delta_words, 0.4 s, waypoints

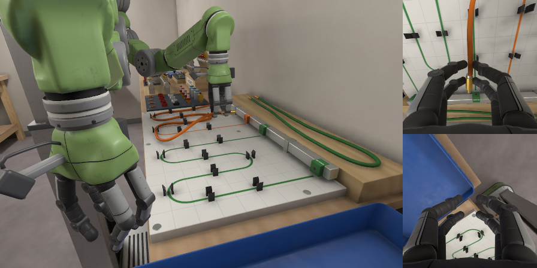R -126 223 214, 0 100 0, -92 0 39, 24, tips 18 -20 147, 18 19 147, -18 20 147, -18 -20 147. L 52 216 672, 2 100 -1, -17 1 98, 7, tips 19 10 147, 18 -12 147, -18 -14 147, -18 12 146. Base. Camera 299, -1 40 92, 100 3 0

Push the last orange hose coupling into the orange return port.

R left 1 up 1 away 1 tipaway 0 open 1t500500500i500500500m500500500r500500500 L left 16 up 11 away 112 tipaway 1 ccw 6 tipright 2 close 7t500481490i500528485m500526487r500474487 B500500500
